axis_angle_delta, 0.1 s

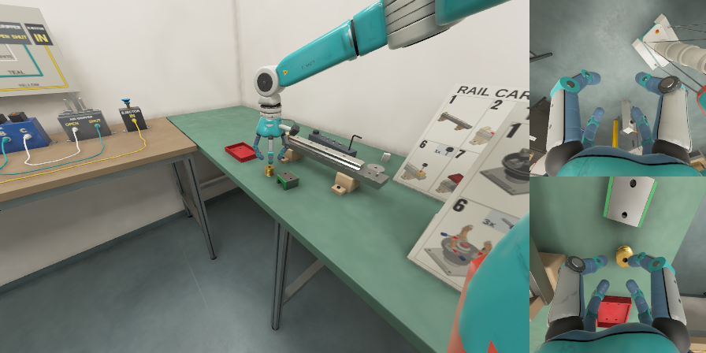R 543 -384 60, 0 -2 -100, 64 77 -1, 41, tips 0 -28 123, 27 0 123, 0 27 123, -27 0 123. L 400 320 399, 0 0 -100, 0 -100 0, 66, tips 0 40 123, 39 0 123, 0 -39 123, -39 0 123. Base. Head -38 33. Camera 147 -54 318, 66 -51 -55, -61 -79 0

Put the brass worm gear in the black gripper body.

right position: -0.5 0.7 -1.0; rotation: 0.03 0.05 1.00 9.6; gripper: 4.2; thumb: 0.0 -0.1 0.0; index: 0.0 0.0 0.0; middle: 0.0 0.0 0.0; ring: 0.0 0.0 0.0
left position: 0.0 0.0 0.0; rotation: -0.63 0.74 -0.24 0.1; gripper: 6.6; thumb: 0.0 0.0 0.0; index: 0.0 0.0 0.0; middle: 0.0 0.0 0.0; ring: 0.0 0.0 0.0
base: 0.0 0.0 0.0
head: 0.1 0.0
